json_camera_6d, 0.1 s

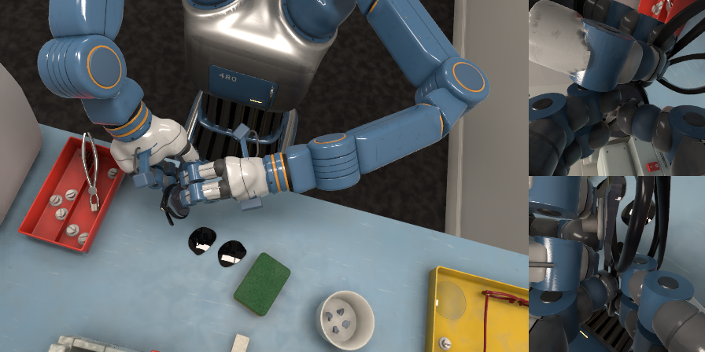R -140 -2 607, 31 56 76, -94 30 16, 0, tips 0 -11 115, 15 9 120, -16 9 120. L -109 23 581, -98 21 6, 11 23 97, 1, tips 0 12 108, 15 -7 111, -16 -16 109. Camera 719, 14 -37 -92
{"right": {"position": [-0.140, -0.002, 0.607], "rotation": [0.139, 0.769, -0.623, -0.940, 0.301, 0.162], "gripper": 0.000, "thumb": [0.000, -0.011, 0.115], "index": [0.015, 0.009, 0.120], "middle": [-0.016, 0.009, 0.120]}, "left": {"position": [-0.109, 0.023, 0.581], "rotation": [-0.189, -0.950, 0.250, 0.105, 0.234, 0.967], "gripper": 0.001, "thumb": [0.000, 0.012, 0.108], "index": [0.015, -0.007, 0.111], "middle": [-0.016, -0.016, 0.109]}}

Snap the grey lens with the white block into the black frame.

{"right": {"position": [-0.140, -0.002, 0.607], "rotation": [0.139, 0.769, -0.623, -0.940, 0.301, 0.162], "gripper": 0.000, "thumb": [0.000, 0.000, 0.107], "index": [0.016, 0.000, 0.116], "middle": [-0.017, -0.004, 0.113]}, "left": {"position": [-0.109, 0.025, 0.582], "rotation": [-0.189, -0.950, 0.250, 0.105, 0.233, 0.967], "gripper": 0.000, "thumb": [0.000, 0.010, 0.107], "index": [0.015, -0.007, 0.111], "middle": [-0.015, -0.013, 0.108]}}
